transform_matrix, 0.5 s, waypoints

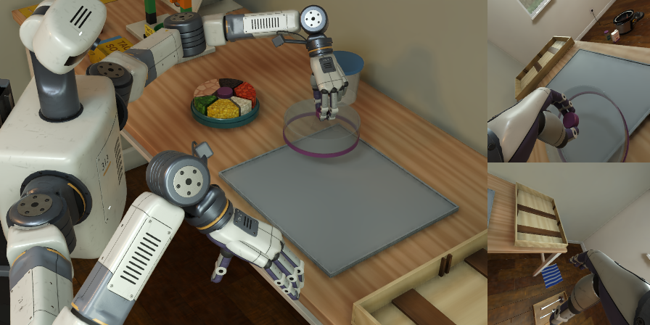R 438 -332 333, 0 0 -100, 100 0 0, 96, tips 15 -12 123, 21 106 124, 4 106 125, -13 107 122, -28 104 102. L 536 461 132, 1 0 -100, -42 91 0, 25, tips 15 -27 124, 25 -66 125, 6 -68 125, -10 -40 59, -21 -39 53. Base. Camera 507 -1153 1156, -8 80 -59, 100 10 -1
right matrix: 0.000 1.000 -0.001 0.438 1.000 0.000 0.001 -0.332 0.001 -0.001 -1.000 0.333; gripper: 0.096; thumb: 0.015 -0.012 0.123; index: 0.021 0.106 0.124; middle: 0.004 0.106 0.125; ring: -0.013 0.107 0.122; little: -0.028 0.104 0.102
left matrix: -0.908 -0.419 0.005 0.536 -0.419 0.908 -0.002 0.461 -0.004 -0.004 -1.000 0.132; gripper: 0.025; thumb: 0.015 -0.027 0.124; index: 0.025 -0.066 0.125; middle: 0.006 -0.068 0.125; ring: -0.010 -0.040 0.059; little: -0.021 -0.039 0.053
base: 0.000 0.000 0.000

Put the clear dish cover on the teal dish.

right matrix: 0.000 1.000 0.000 0.437 1.000 0.000 0.000 -0.332 0.000 0.000 -1.000 0.334
left matrix: -0.908 -0.419 0.003 0.426 -0.419 0.908 -0.003 0.537 -0.001 -0.004 -1.000 0.148; gripper: 0.010; thumb: 0.020 -0.070 0.103; index: 0.021 -0.045 0.117; middle: 0.005 -0.046 0.115; ring: -0.010 -0.041 0.057; little: -0.021 -0.040 0.052
